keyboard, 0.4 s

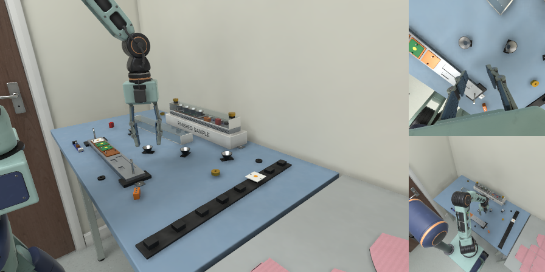R -194 272 741, 0 100 0, 99 0 12, 54. Base. Camera 355, -2 34 94, 100 4 0

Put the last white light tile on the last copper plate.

> d100 s48 e17
